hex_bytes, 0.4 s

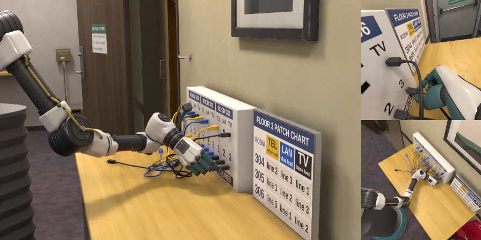R 100 432 1443, 75 65 12, 17 -1 -99, 0, tips 14 36 124, 16 59 125, 6 44 74, -10 40 66, -21 39 60. Base. Camera 496, 0 19 98, 100 2 0

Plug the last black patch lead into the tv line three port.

85E7E781F800800800FFF8108587E280E7D17EA8058067DC8017FE7F27FC8067EC800800800
